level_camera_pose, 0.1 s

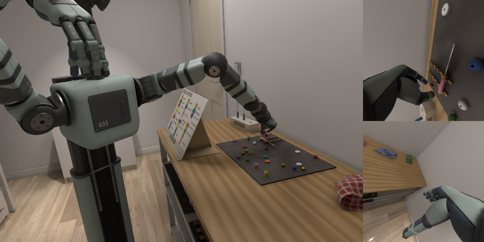R -148 15 373, 0 100 0, 70 0 -71, 81, tips 13 -10 103, 18 89 104, 3 90 105, -11 90 102. L 372 416 1100, -15 79 59, -97 0 -25, 12, tips 12 -22 105, 13 -56 105, 5 -36 62, -8 -33 55. Base. Camera 482, -3 28 96, 100 9 0
R463504343500600500570500429081t500500500i500500500m500500500r500500500 L593604525485579559403500475012t500500500i500500500m500500500r500500500 B500500500

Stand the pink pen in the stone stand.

L593606525485579559403500475012m500500499r500500499
